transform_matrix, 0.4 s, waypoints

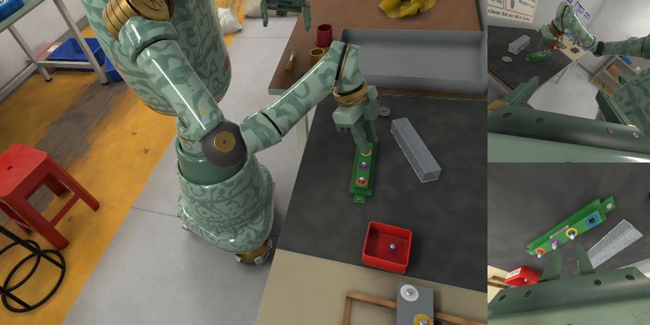R 518 -303 67, 29 -21 -93, 56 83 0, 28. L 334 48 199, 7 -96 -28, -94 -16 31, 110. Base. Camera 398 -884 682, -20 64 -74, 98 10 -18
right matrix: -0.772 0.564 0.295 0.518 0.525 0.826 -0.206 -0.303 -0.359 -0.004 -0.933 0.067; gripper: 0.028
left matrix: 0.344 -0.937 0.065 0.334 -0.240 -0.155 -0.958 0.048 0.908 0.314 -0.278 0.199; gripper: 0.110
base: 0.000 0.000 0.000

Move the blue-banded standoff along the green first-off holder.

right matrix: -0.685 0.671 0.283 0.520 0.621 0.741 -0.254 -0.292 -0.380 0.001 -0.925 0.061
